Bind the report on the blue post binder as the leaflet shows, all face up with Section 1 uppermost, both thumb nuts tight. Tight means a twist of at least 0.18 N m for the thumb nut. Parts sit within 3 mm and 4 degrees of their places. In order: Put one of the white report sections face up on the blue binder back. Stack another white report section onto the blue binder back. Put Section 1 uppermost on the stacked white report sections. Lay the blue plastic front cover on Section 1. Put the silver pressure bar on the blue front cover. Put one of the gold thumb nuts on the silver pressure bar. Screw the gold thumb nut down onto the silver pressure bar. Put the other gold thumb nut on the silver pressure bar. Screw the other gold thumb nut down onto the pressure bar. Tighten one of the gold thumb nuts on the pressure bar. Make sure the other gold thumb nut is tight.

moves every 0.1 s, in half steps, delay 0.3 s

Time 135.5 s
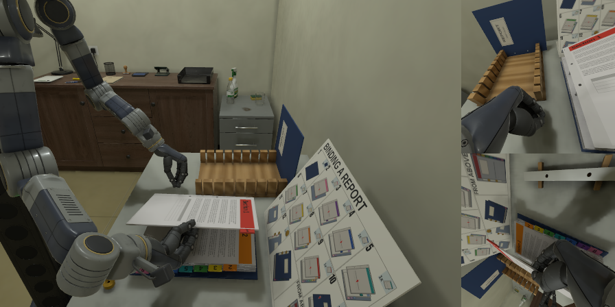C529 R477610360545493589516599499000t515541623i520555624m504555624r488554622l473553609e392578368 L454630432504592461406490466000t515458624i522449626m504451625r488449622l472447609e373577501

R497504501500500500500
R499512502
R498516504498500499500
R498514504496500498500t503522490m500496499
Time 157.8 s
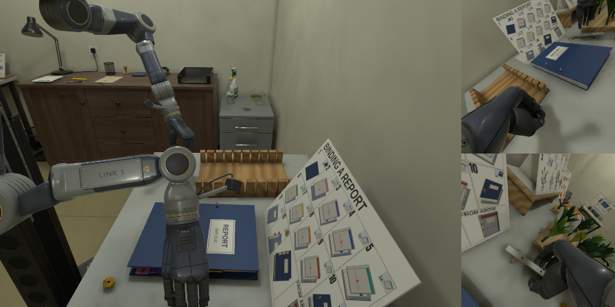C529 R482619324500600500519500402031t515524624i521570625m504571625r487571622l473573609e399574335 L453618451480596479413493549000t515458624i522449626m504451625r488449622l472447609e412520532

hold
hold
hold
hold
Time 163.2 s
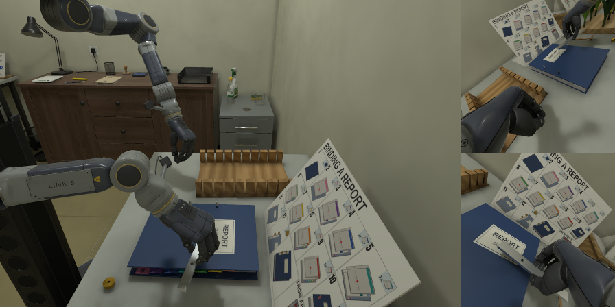C529 R481621357500600499600500494013t516532624i521561625m504560625r487559622l473558609e379576336 L453618451480596479413493549000t515458624i522449626m504451625r488449622l472447609e413520531

R496488562500442500500e553474454
R496486562500440500500
R497486564502440501500
R497486564502442501500
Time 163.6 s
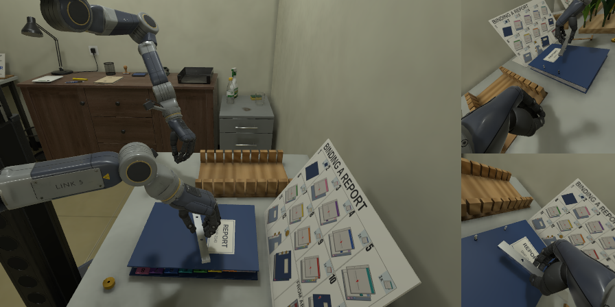C529 R480618371500600499592500539013t516532624i521561625m504560625r487559622l473558609e386572325 L453618452480596479413493549000t515458624i522449626m504451625r488449622l472447609e413520531

R497486564500442500500
R497486564501440498500
R495486563503440499500
R496486562502444501500
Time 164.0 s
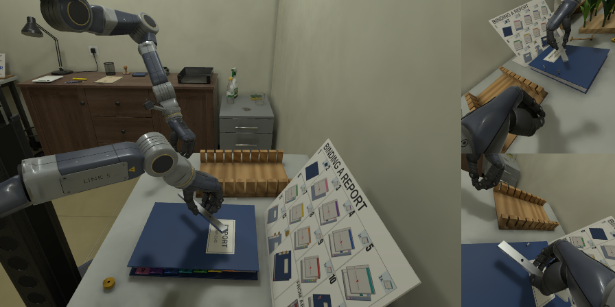C529 R480615386500600499565501576013t516532624i521561625m504560625r487559622l473558609e401564317 L453618452480596479413493549000t515458624i522449626m504451625r488449622l472447609e413520531

R495488559500446500500
R496502548501454498500
R498518533501464498500t498512496
R497530519500474500500
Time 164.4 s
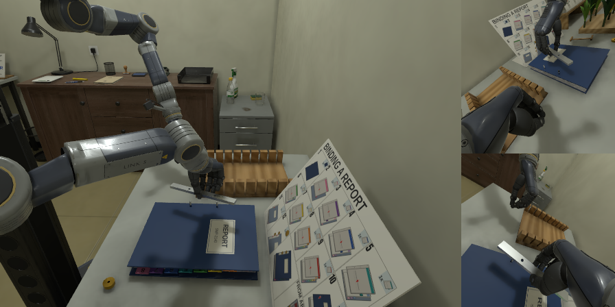C529 R479613400500600500526500597013t516532624i521561625m504560625r487559622l473558609e419557319 L453618452480596479413493549000t515458624i522449626m504451625r488449622l472447609e413520531

R496536507500482500500e515500522
R496538503502488501500e508504518
R498534499501492498500e505506516
R498520499
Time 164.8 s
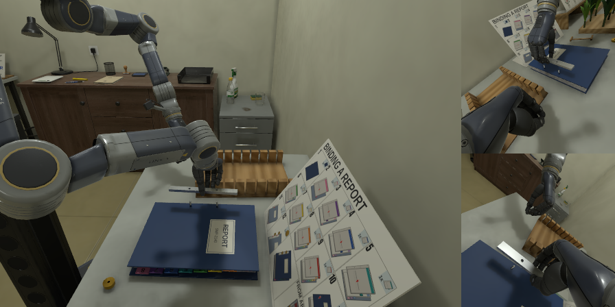C529 R479619407500600499498501600013t515532624i521561625m504560625r487559622l473558609e429556327 L453618452480596479413493549000t515458624i522449626m504451625r488449622l472447609e413520531

R498506499500500500500
hold
hold
R497500496502502501500
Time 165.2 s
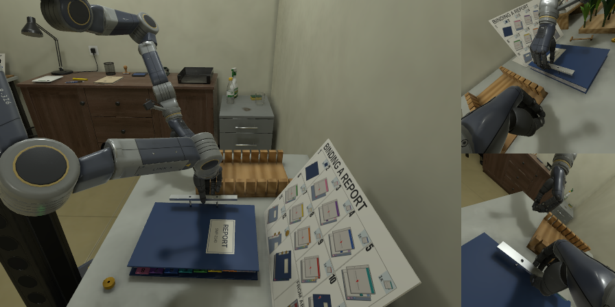C529 R479624407500600500495500600013t515532624i521561625m504560625r487559622l473558609e429557329 L453618452480596479413493549000t515458624i522449626m504451625r488449622l472447609e413520531

R497502496504502502500
R499502497
R498502499502502501500
hold
hold
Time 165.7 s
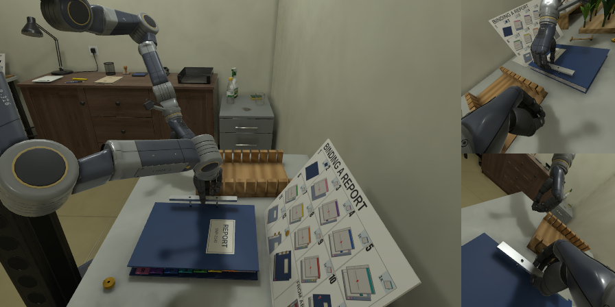C529 R479624407499600501496499600013t515532624i521561625m504560625r487559622l473558609e428557329 L453618452480596479413493549000t515458624i522449626m504451625r488449622l472447609e413520531

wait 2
R499502497501500498500t500513496m500498499
R499508497
R498510499
R497510501
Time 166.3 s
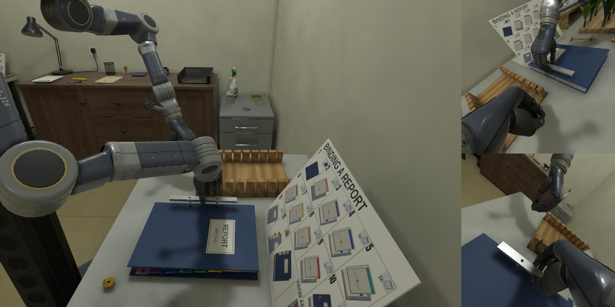C529 R479625407499600502496498600013t515532624i521561625m504560625r487559622l473558609e428558329 L453618452480596479413493549000t515458624i522449626m504451625r488449622l472447609e413520531

R498506499
hold
hold
R498502499
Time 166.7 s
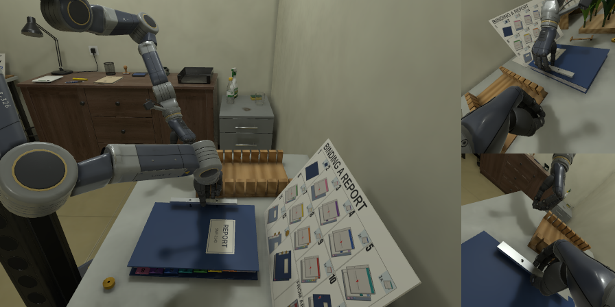C529 R479627406499600502497498600013t515532624i521561625m504560625r487559622l473558609e427558330 L453618452480596479413493549000t515458624i522449626m504451625r488449622l472447609e413520531

R497506501501498498500
R497506501
R496506498500500500500
R496506498
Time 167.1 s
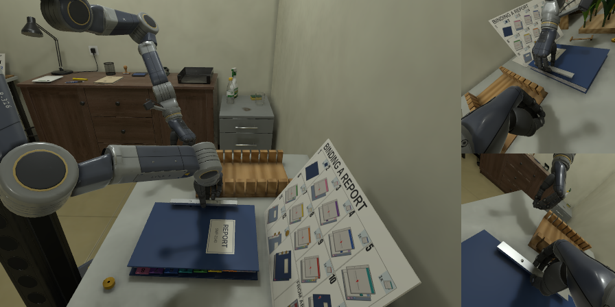C529 R479628407500600503496497600013t515532624i521561625m504560625r487559622l473558609e427559330 L453618452480596479413493549000t515458624i522449626m504451625r488449622l472447609e413520531

R498506499
hold
hold
R498500499
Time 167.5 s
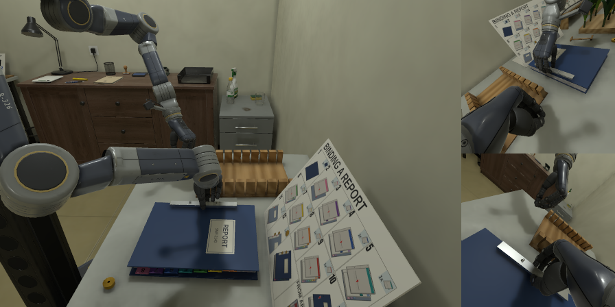C529 R479630407500600503496497600013t515532624i521561625m504560625r487559622l473558609e427559331 L453618452480596479413493549000t515458624i522449626m504451625r488449622l472447609e413520531

R498502499t500510497i500494498m500499500
Rt500503499i500498499r500499500
Rt500499500i500501500m500501500r500501500l500501500
Rt500498500i500502500m500502500r500502500l500503500
Rt500496500i500503500m500504500r500504500l500504500
Rt500495500i500504500m500504500r500505500l500505500
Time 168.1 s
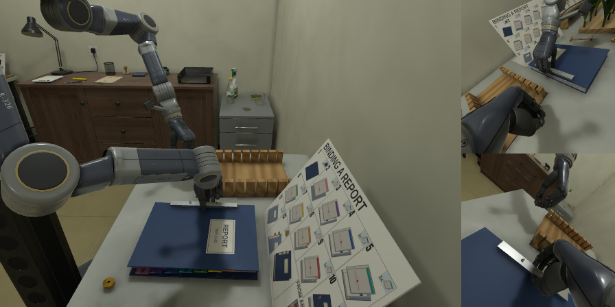C529 R479630407500600503496497600014t515532624i521561625m504561625r487559622l473558609e427559331 L453618452480596479413493549000t515458624i522449626m504451625r488449622l472447609e413520531

Rt500492501i500506500m500506500r500509500l500511500
Rt499492501l500509500
Rt499492501l500507500
Rt499493501
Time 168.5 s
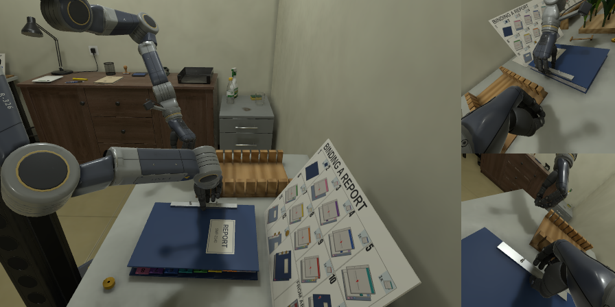C529 R479630407500600503496497600021t515529623i521566625m504565625r487564622l473563609e427559331 L453618452480596479413493549000t515458624i522449626m504451625r488449622l472447609e413520531

Rt500493501l500501500
hold
hold
hold
R497482496
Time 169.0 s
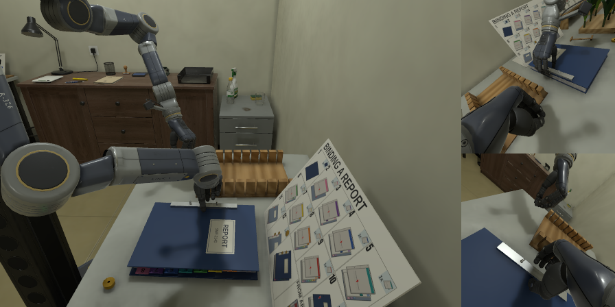C529 R479630407500600503496497600031t515523624i521569625m504569625r487570622l473572610e427559331 L453618452480596479413493549000t515458624i522449626m504451625r488449622l472447609e413520531

R497462496
R498454499t500503500
R497460501t500505500e509484487
R498476499
R498490499
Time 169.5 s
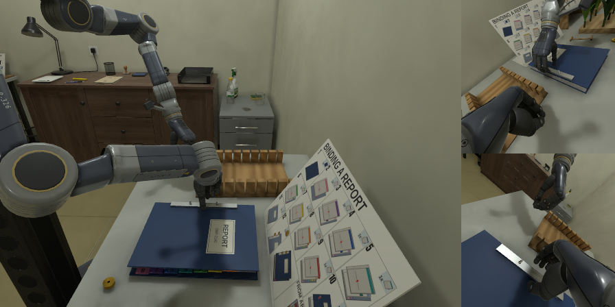C529 R479625406500600502496498600035t515519625i521569625m504569625r487570622l473572609e427558329 L453618452480596479413493549000t515458624i522449626m504451625r488449622l472447609e413520531

hold
hold
hold
Rt500497500i500505501m500503500r501499499
